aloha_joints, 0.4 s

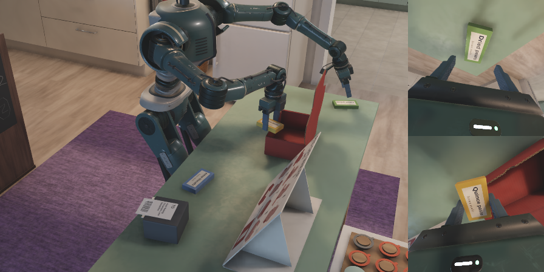R joints 79 32 -90 101 80 -87 88, 442 -105 907, -1 0 -100, 32 95 0, 54. L joints 88 39 -118 52 93 -51 40, 645 412 863, 32 14 -94, -39 92 1, 88. Torso joints 412. Base. Camera 842 -1604 1812, -35 77 -53, 91 42 0
[1.542, 0.682, -2.056, 0.910, 1.625, -0.883, 0.698, 0.80, 1.384, 0.566, -1.564, 1.765, 1.404, -1.510, 1.534, 0.49, 0.412, 0.000, 0.000, 0.000]

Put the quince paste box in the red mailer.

[1.543, 0.683, -2.056, 0.912, 1.625, -0.882, 0.699, 0.80, 1.404, 0.334, -1.593, 1.428, 1.422, -1.470, 1.098, 0.40, 0.412, 0.000, 0.000, 0.000]
